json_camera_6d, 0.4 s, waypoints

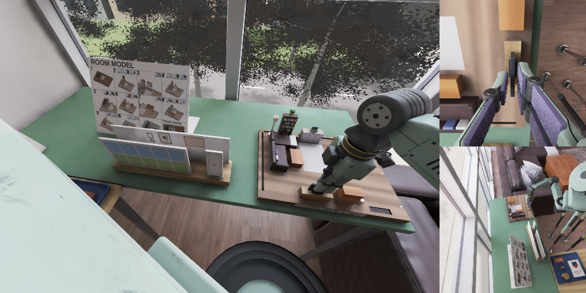R 291 104 466, 0 67 75, -17 73 -66, 13. Base. Head 34 48. Camera 514, 0 -67 -74
{"arm": {"position": [0.291, 0.104, 0.466], "rotation": [0.985, 0.127, -0.116, -0.172, 0.735, -0.656], "gripper": 0.013}, "base": [0.000, 0.000, 0.000], "head": [0.594, 0.838]}

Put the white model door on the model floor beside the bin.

{"arm": {"position": [0.239, 0.060, 0.433], "rotation": [0.985, 0.127, -0.117, -0.173, 0.734, -0.657], "gripper": 0.022}, "base": [0.000, 0.000, 0.000], "head": [0.591, 0.837]}
